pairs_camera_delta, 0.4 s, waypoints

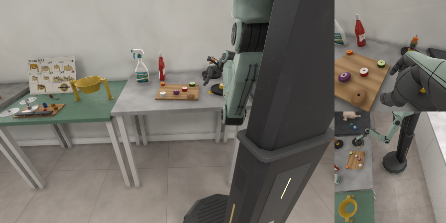R 258 -210 1215, -39 73 57, 13 -56 81, 39, tips 19 16 148, 20 96 150, 8 52 89, -13 48 80. Base. Camera 620, -7 -84 -54

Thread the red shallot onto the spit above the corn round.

position x=-160 y=+1 z=+34 rotation rx=-1.9 ry=-2.3 rz=-4.5 grip=+1 thumb thumb_x=+1 thumb_y=+0 thumb_z=+0 index index_x=+0 index_y=+0 index_z=+0 middle middle_x=+0 middle_y=+0 middle_z=+0 ring ring_x=+0 ring_y=+0 ring_z=-1 | base forward=+0 left=+0 turn_left=+0.0
